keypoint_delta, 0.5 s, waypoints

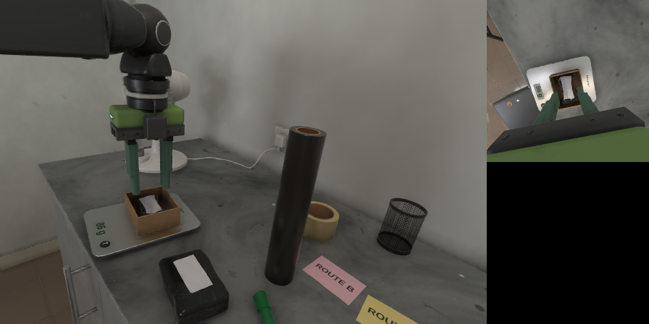R -149 238 435, 0 100 -1, 82 0 58, 43. Camera 327, 4 38 93, 99 -11 0

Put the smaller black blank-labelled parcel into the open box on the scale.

R500450500
